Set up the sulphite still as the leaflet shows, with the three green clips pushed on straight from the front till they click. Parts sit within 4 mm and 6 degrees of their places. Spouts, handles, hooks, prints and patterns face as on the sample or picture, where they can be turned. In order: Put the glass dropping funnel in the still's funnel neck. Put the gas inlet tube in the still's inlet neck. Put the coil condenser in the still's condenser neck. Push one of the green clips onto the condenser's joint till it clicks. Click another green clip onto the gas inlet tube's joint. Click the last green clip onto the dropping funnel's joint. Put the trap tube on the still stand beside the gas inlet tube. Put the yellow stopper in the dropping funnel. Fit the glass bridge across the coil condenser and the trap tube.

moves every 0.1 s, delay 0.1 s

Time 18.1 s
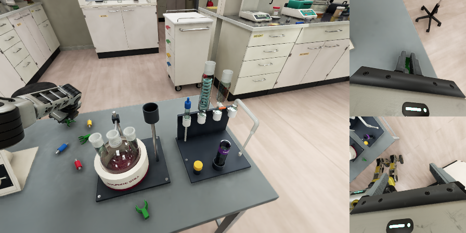C542 R609492275500600500599500486110e599471212 L372621379442579520533500594013e409551301 E508542

L503483480500497500500
L505487467500495500500
L507490455500494500500
L508491448499493500500
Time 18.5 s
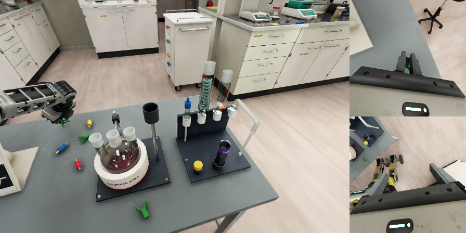C542 R609492275500600500599500486110e599471212 L374614366441579517527500596012e394544291 E508542

L508492445499492500500
L509493444500492500500
L509494444500492500500e478489469
L508494445500492500500
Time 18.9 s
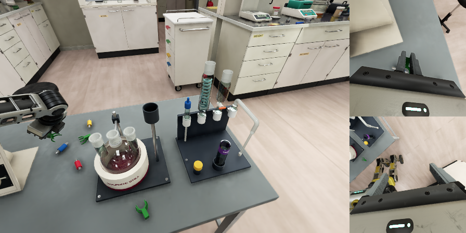C542 R609492275500600500599500486110e599471212 L378611342439578511517499599012e382539276 E508542

L508494445499492500500
L508495444499492500500
L508497444500492499500
L506499444500492500500
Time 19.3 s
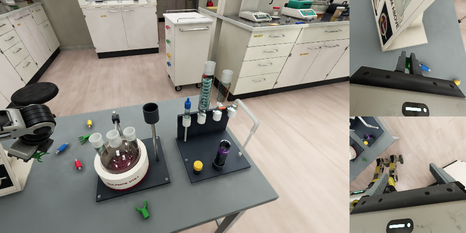C542 R609492275500600500599500486110e599471212 L381609317438579504505499600012e375536263 E508542

L504504444499492500500
L502510445499492500500
L499517449500492500500
L496523456500492500500
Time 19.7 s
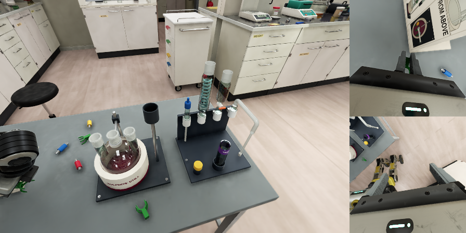C542 R609492275500600500599500486110e599471212 L382612294438578497494499600012e372533251 E508542

L495523469500494500500
L496519481500497499500
L497516489500498499500
L498515494
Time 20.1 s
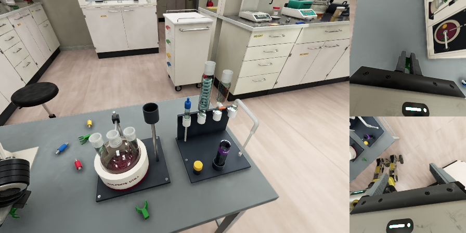C542 R609492275500600500599500486110e599471212 L380621283439579493487499599012e372533250 E508542

L500514498
L501512500
L500507500
hold
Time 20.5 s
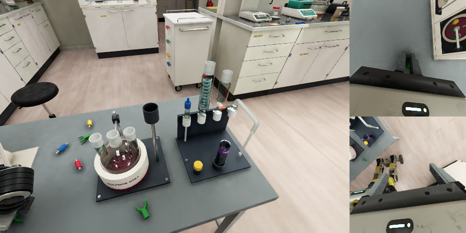C542 R609492275500600500599500486110e599471212 L380626283439579493487499599012e372535252 E508542

hold
L500500500499500500514
hold
L500500501
hold
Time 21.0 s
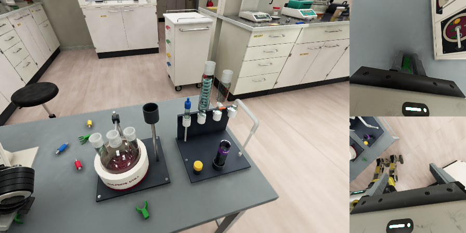C542 R609492275500600500599500486110e599471212 L380626283439579492487500599026e372535252 E508542

hold
hold
L500493500
L500487501
L501483503501499500500
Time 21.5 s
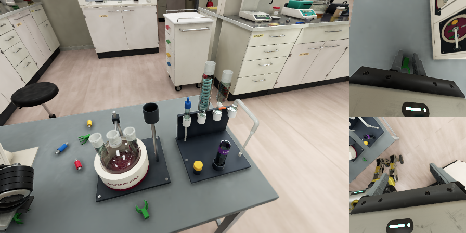C542 R609492275500600500599500486110e599471212 L380623283439579492487500599026e372534251 E508542

L503482508501498499514
L507485520501496498500
L511488531501494497500
L515491541501492495500
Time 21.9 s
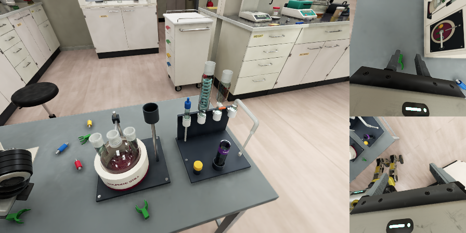C542 R609492275500600500599500486110e599471212 L383617291442581490481498598040e373534253 E508542

L517492547502490494500
L518493549503490494500e512507538
L519493549503490494500
L518493550503490494500
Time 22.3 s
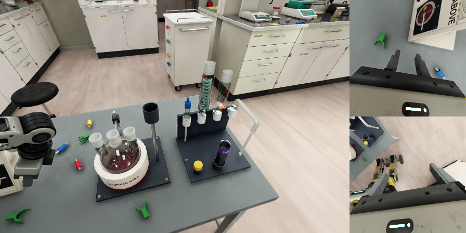C542 R609492275500600500599500486110e599471212 L391613312451586485466498594040e377537268 E508542

L518494549502490494500
L519493550503490494500
L519493550503490494500
L518493550503490494500e527502534
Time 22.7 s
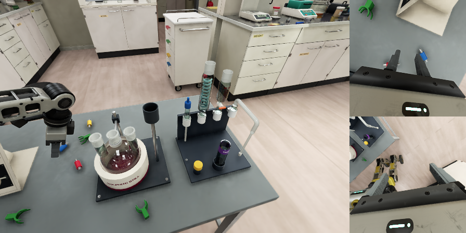C542 R609492275500600500599500486110e599471212 L399610334462591481452498587040e387540284 E508542

L518494549503490495500e531500534
L516495545503491495500
L514498539502492496500
L509503527501494497500
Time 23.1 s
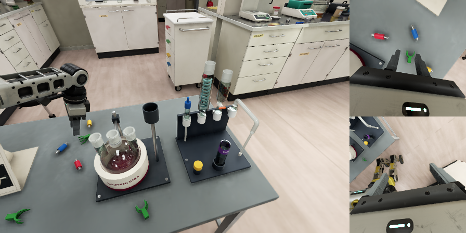C542 R609492275500600500599500486110e599471212 L407608354473594479440500580040e401541298 E508542

L505508516501497498500
L501512507
L500513502
L499508500
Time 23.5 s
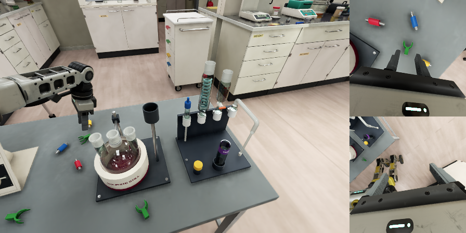C542 R609492275500600500599500486110e599471212 L408612358475595479437501578040e407543301 E508542

hold
hold
L500500500
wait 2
L500504500499500502488
